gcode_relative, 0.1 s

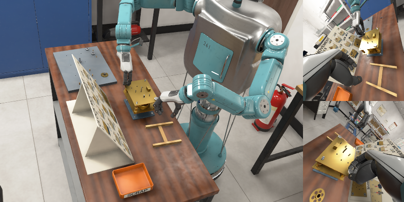R 520 -173 969, 3 4 -100, 56 83 4, 5, tips 12 38 123, 25 61 126, 6 54 123. L 559 123 1031, -1 0 -100, -42 91 0, 33, tips 16 -23 124, 21 -71 126, 4 -71 126. Base. Camera 1267 647 1892, -55 -48 -68, -73 67 12

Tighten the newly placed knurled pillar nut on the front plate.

T1 G91 G1 X-0.7 Y0.4 Z0.0 A0.2 B0.1 C-7.9 S0.0
T2 G91 G1 X0.0 Y0.0 Z0.0 A0.0 B0.0 C0.0 S33.9
